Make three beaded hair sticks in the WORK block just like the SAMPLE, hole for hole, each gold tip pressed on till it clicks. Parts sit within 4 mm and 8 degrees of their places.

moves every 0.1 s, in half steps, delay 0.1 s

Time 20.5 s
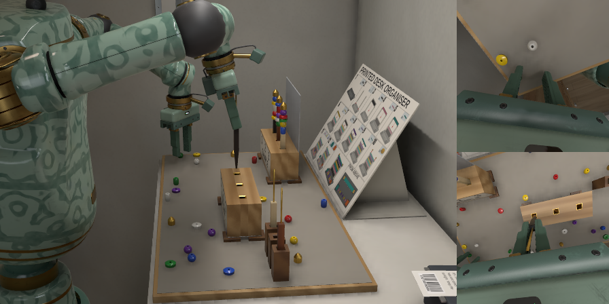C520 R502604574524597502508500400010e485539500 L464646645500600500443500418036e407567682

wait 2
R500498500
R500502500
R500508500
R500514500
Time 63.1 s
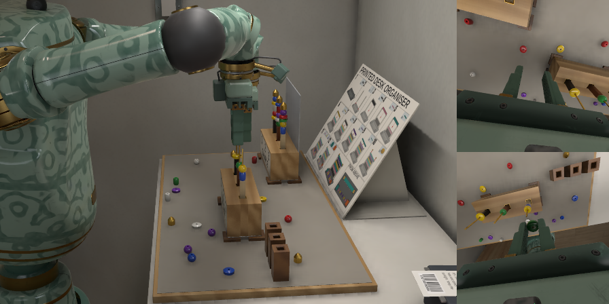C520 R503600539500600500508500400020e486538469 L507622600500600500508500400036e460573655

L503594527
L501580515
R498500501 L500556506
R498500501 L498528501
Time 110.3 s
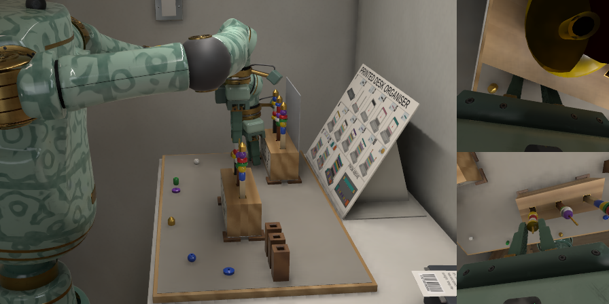C520 R502612574500600500508500400032e487554503 L514652643511599503526500403017e441587667

hold
R491490499 L499488496
R480474496 L498466488
R473460488 L495448466
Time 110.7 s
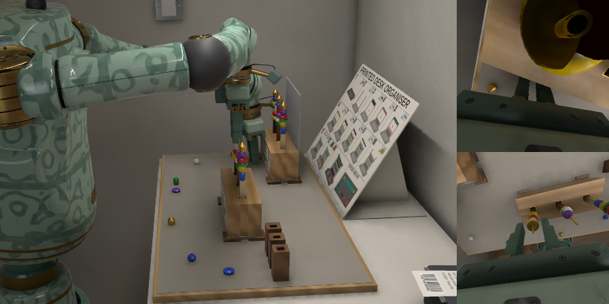C520 R501611574500600500508500400032e487553503 L514651642511599503526500403013e441587667

R474454473 L489440436
R477472451 L488438413
R475508426 L487436405500500500500
R472540412 L487436405
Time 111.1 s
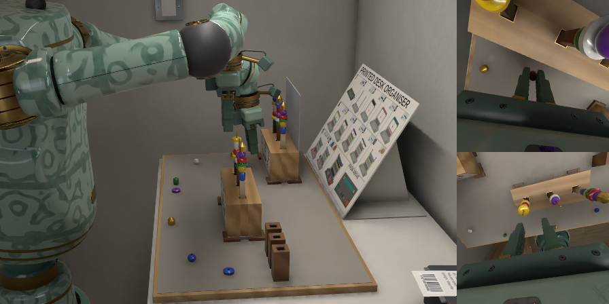C520 R496604568500600500508500400032e488547496 L512639630512599503526500403013e444583666

R472556410500500500500 L485438406
R473562414e503544415 L486438408
R474564416 L485438406
R474566418 L487438405
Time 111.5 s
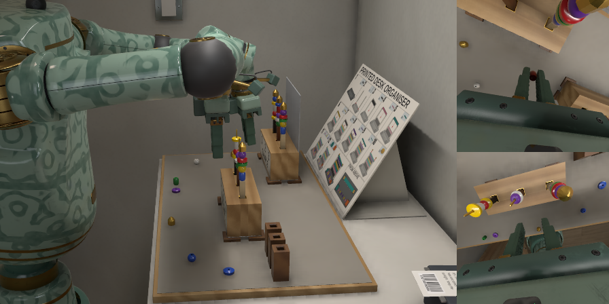C520 R491614550501600500508500400032e490553478 L510626611512599504526500403013e453578661

R474564418 L487438405
R472564419 L486438408
R472564419 L486438408
R474564418 L487438405
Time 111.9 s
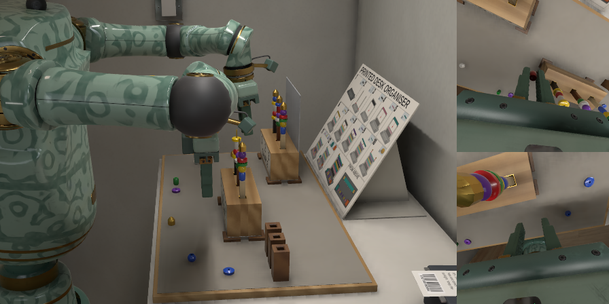C520 R486628533501600500508500400032e487562461 L507613591512599504526501403013e465568651

R474564418e459552421 L487438405e541450429
R477558425 L486442403e537454422
R481544445 L486452401
R488526466 L486476416
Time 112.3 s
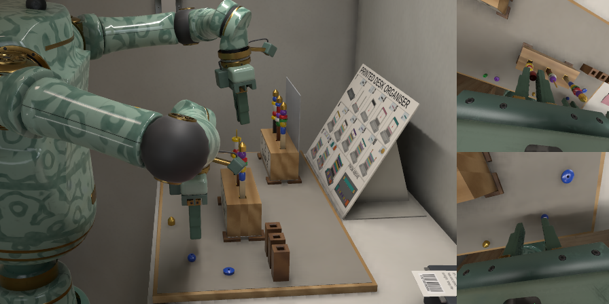C520 R481642516500600500508500400032e479572445 L505600571511599504526501403013e474557636

R495510485 L490508444
L495520472
L499514490497500499500
hold
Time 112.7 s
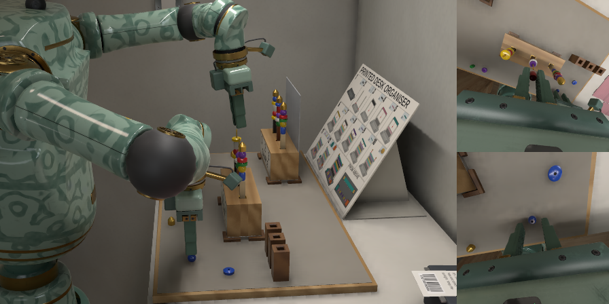C520 R479645511500600500508500400032e476574440 L503600558511599504526501403013e477554625

hold
hold
L496512499
R498500501 L493524498
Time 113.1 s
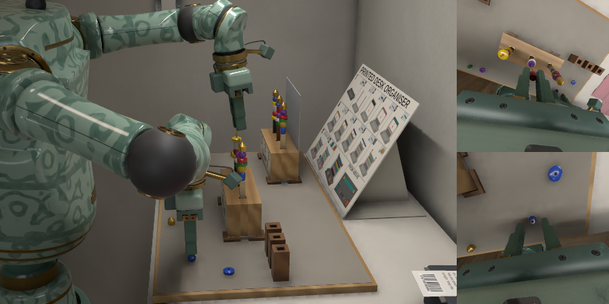C520 R479645511500600500508500400032e476574441 L503600557512599503526500403013e477555625

L496526499
L501518502
L505512503e501520502
L503510503
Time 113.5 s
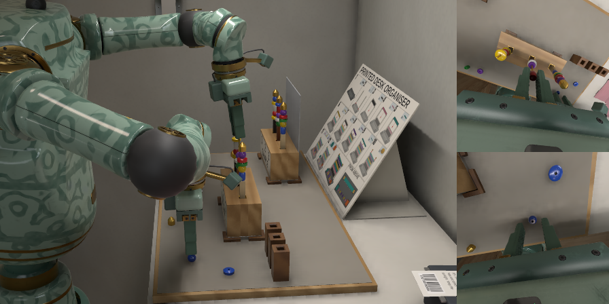C520 R479645511500600500508500400032e476574441 L502605557512599503526500403013e477558625

hold
L500500500
hold
hold
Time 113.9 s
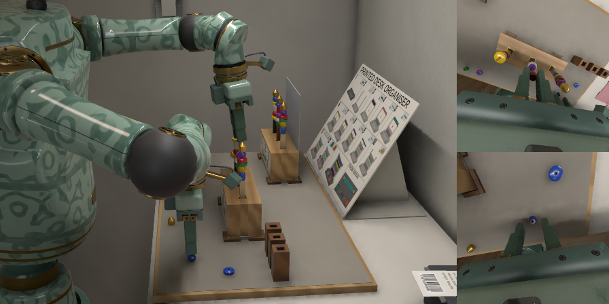C520 R479645511500600500508500400032e476574441 L503606558512599503526500403013e478560625

R500516500 L498514501
R500530500 L497526499
R500532500 L497530499
R500524500 L499524498
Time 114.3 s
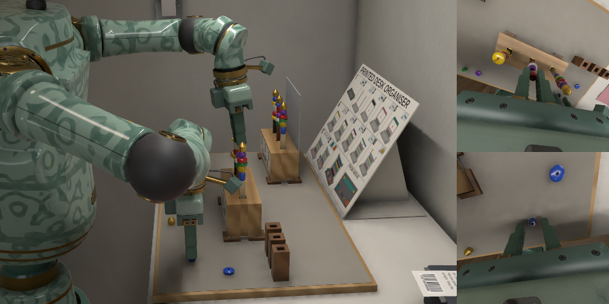C520 R479648511500600500508500400032e476576441 L503609558512599503526500403013e478562625

R498512501 L498514501
L498506501
hold
hold
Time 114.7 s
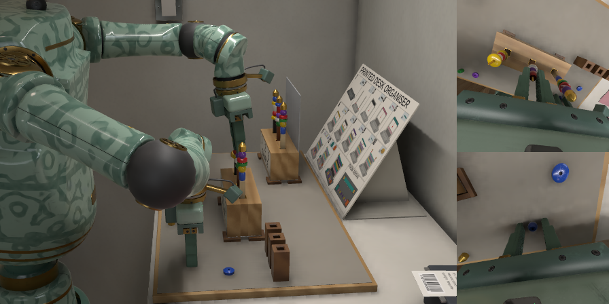C520 R479652511500600500508500400032e475578441 L503613557512599503526500403013e477565625

R500500500500500500469 L500498500500500500511
hold
hold
hold
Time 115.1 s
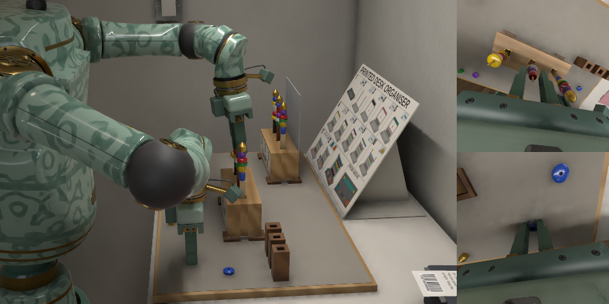C520 R479652511500600500508500400016e475578441 L503613557512599503526500403024e477565625

R498496501 L497496499
R500478506 L497478499
R505458515 L499454503500502500500
R513442540 L498430520
